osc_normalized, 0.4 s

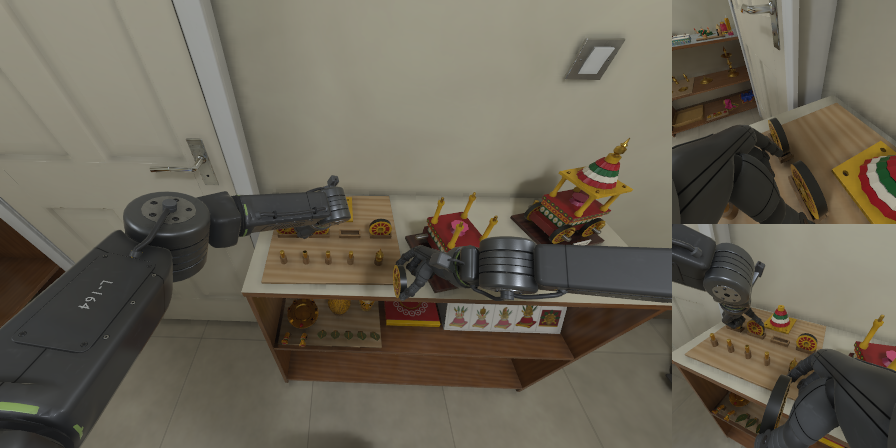R 433 -128 150, -12 54 -84, 99 0 -14, 39, tips 13 5 105, 13 75 106, 6 38 53, -8 35 47, -18 35 43. L 661 60 74, 50 -24 -83, -11 -97 22, 53, tips 13 5 104, 13 -84 105, 5 -37 62, -8 -34 56, -18 -33 50. Base. Head 0 45. Camera 135 -1 607, 70 0 -71, 0 -100 0

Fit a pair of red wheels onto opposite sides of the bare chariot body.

[0.000, 0.000, 0.000, 0.000, 0.000, 0.000, 0.42, 0.000, 0.000, 0.000, 0.000, 0.000, 0.000, 0.000, 0.000, 0.000, 0.000, 0.000, 0.000, 0.000, 0.000, 0.000, 0.073, -0.035, -0.118, -0.003, 0.002, 0.076, -0.30, 0.000, 0.000, 0.000, 0.000, 0.000, 0.000, 0.000, 0.000, 0.000, 0.000, 0.000, 0.000, 0.000, 0.000, 0.000, 0.000, 0.000, 0.000, 0.000, 0.000]
